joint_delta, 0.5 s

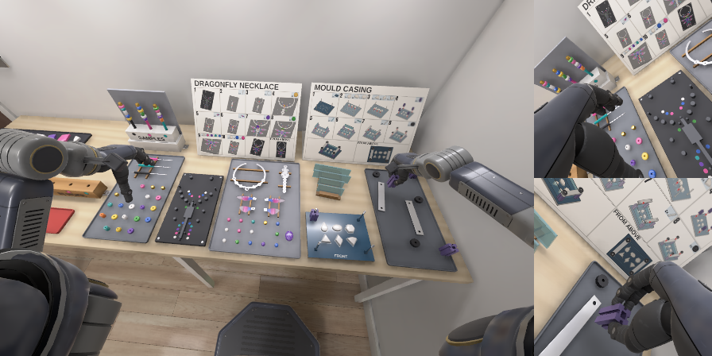R joints 65 77 -102 80 55 -43 25, 578 -395 95, 2 -16 -99, 100 3 2, 17, tips 15 30 124, 24 61 126, 6 62 126, -10 43 55, -22 42 51. L joints 89 54 -61 119 58 -92 9, 403 368 230, 0 0 -100, -100 0 0, 96, tips 15 12 123, 21 -106 124, 4 -106 125, -13 -107 122, -28 -104 102. Torso joints 659. Base. Camera 107 7 663, 60 5 -80, 9 -100 0

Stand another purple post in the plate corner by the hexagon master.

R577494480802344337716485t501515495i498491497m500493497r500500500l500500500 L500499499499498501500500 B500500500
